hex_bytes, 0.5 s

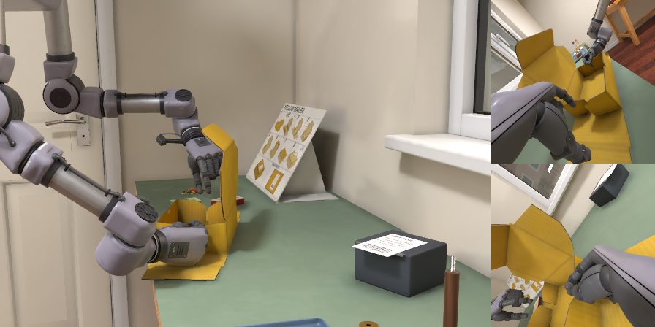R -115 319 1163, 2 1 100, 97 22 -2, 0, tips 12 44 124, 20 47 124, 5 45 63, -12 43 56, -28 40 51. L -107 297 1442, 17 97 -16, -40 22 89, 50, tips 15 -2 125, 25 -91 126, 5 -44 74, -11 -40 66, -27 -38 59. Base. Camera 1180, 0 16 99, 100 1 0

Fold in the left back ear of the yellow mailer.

800800800800800800FFF8008008008008008008008008008008008008008008008BC866A5E7A1970AC278A800800800800800800800800800800800800800800800800800800
